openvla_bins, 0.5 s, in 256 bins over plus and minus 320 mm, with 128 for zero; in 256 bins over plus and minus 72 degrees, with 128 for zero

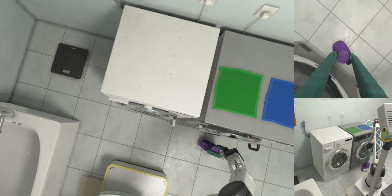R 552 420 1862, -1 10 100, -95 31 -4, 56. Camera 2171, 1 -10 -99

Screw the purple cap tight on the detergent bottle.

127 129 123 128 127 121 62
